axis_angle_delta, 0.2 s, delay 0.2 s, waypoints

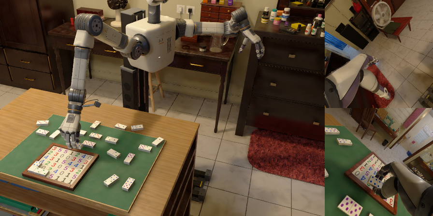R 193 -758 897, 7 -12 -99, 46 -88 13, 25, tips 15 26 124, 24 65 125, 6 65 125, -10 43 56, -22 42 51. L 568 214 1111, 0 0 -100, -100 0 0, 96, tips 15 12 123, 21 -106 124, 4 -106 125, -13 -107 122, -28 -104 102. Base. Camera 1151 -1399 1814, -50 67 -55, 80 60 2

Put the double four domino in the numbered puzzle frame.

right position: -2.0 -2.9 0.0; rotation: -0.01 0.00 -1.00 25.4; gripper: 1.0; thumb: 0.1 1.2 -0.3; index: 0.0 -0.4 -0.1; middle: 0.0 -0.4 -0.2; ring: 0.0 0.0 0.0; little: 0.1 -0.1 0.0
left position: 0.1 0.0 -0.1; rotation: -0.80 0.60 0.00 0.1
base: 0.0 0.0 0.0
